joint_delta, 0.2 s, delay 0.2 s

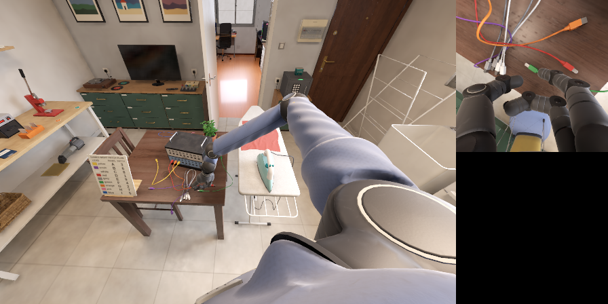R joints 78 44 -118 100 -39 -18 -122, 735 -236 821, 22 17 -96, -14 -97 -21, 3, tips 0 -28 169, 15 20 178, -15 -25 119. Torso joints 910. Base. Camera 127 -53 1730, 61 -39 -69, -54 -84 0

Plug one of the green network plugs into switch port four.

R431595478536826499171501m500500500 T501 B500500500
